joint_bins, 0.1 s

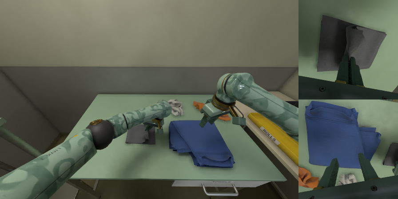R joints 68 53 -52 116 127 -134 83, 448 -266 1020, 8 3 -100, -34 94 0, 44. L joints 72 -9 -81 50 91 -125 102, 530 13 862, 9 38 -92, -2 92 38, 3. Torso joints 340. Base. Head 0 38. Camera 152 0 1389, 79 0 -62, 0 -100 0

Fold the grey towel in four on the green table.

128 128 128 128 128 128 128 101 127 126 127 126 125 131 126 9 128 128 128 128 128 128
